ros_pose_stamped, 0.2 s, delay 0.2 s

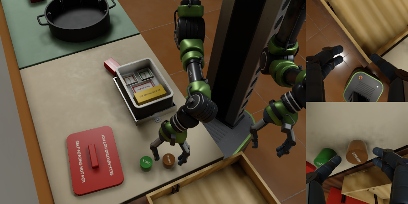R 598 146 40, 26 13 -96, -60 80 -5, 62, tips 0 -40 145, 12 39 147, -12 39 147. L 424 381 170, 38 17 -91, 42 -91 0, 54, tips 0 36 146, 12 -35 147, -12 -35 147. Base. Camera 983 417 947, -46 -41 -79, -67 74 0
right_pose: {position: {x: 0.5980, y: 0.1457, z: 0.0404}, orientation: {x: -0.319, y: 0.936, z: 0.021, w: 0.148}}
right_gripper: {position: 0.0620}
right_thumb: {thumb_x: 0.0000, thumb_y: -0.0402, thumb_z: 0.1455}
right_index: {index_x: 0.0115, index_y: 0.0389, index_z: 0.1467}
right_middle: {middle_x: -0.0115, middle_y: 0.0388, middle_z: 0.1468}
left_pose: {position: {x: 0.4243, y: 0.3806, z: 0.1704}, orientation: {x: -0.954, y: -0.211, z: -0.209, w: 0.045}}
left_gripper: {position: 0.0537}
left_thumb: {thumb_x: 0.0000, thumb_y: 0.0358, thumb_z: 0.1457}
left_index: {index_x: 0.0115, index_y: -0.0350, index_z: 0.1468}
left_middle: {middle_x: -0.0115, middle_y: -0.0351, middle_z: 0.1469}
base: {forward: 0.0000, left: 0.0000, turn_left: 0.000}

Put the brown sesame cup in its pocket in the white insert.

right_pose: {position: {x: 0.5977, y: 0.1456, z: 0.0337}, orientation: {x: -0.319, y: 0.936, z: 0.022, w: 0.149}}
right_thumb: {thumb_x: 0.0000, thumb_y: -0.0409, thumb_z: 0.1457}
right_index: {index_x: 0.0115, index_y: 0.0381, index_z: 0.1467}
right_middle: {middle_x: -0.0115, middle_y: 0.0380, middle_z: 0.1467}
left_pose: {position: {x: 0.4241, y: 0.3806, z: 0.1702}, orientation: {x: -0.954, y: -0.211, z: -0.208, w: 0.045}}
left_gripper: {position: 0.0543}
left_thumb: {thumb_x: 0.0000, thumb_y: 0.0356, thumb_z: 0.1456}
left_index: {index_x: 0.0115, index_y: -0.0349, index_z: 0.1468}
left_middle: {middle_x: -0.0115, middle_y: -0.0350, middle_z: 0.1468}
base: {forward: 0.0000, left: 0.0001, turn_left: 0.000}
